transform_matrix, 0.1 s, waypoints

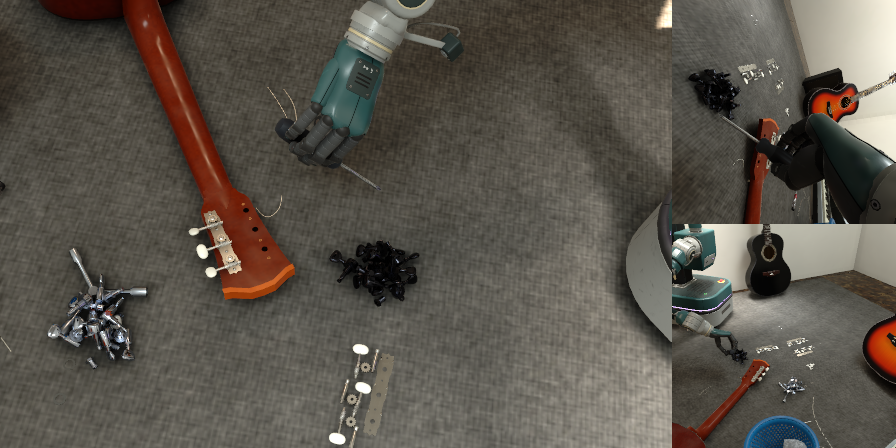R 452 -508 148, 45 -24 -86, 62 77 11, 18, tips 16 29 124, 22 63 125, 3 61 125, -12 61 121, -27 57 109. Camera 823 -87 1004, -34 -33 -88, -80 60 8
matrix: -0.636 0.624 0.454 0.452 0.587 0.773 -0.241 -0.508 -0.501 0.114 -0.858 0.148; gripper: 0.018; thumb: 0.016 0.029 0.124; index: 0.022 0.063 0.125; middle: 0.003 0.061 0.125; ring: -0.012 0.061 0.121; little: -0.027 0.057 0.109

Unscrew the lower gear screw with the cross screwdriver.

matrix: -0.453 0.544 0.706 0.500 0.414 0.830 -0.374 -0.502 -0.790 0.123 -0.601 0.182; gripper: 0.004; thumb: 0.019 0.070 0.104; index: 0.020 0.041 0.117; middle: 0.005 0.048 0.120; ring: -0.012 0.055 0.120
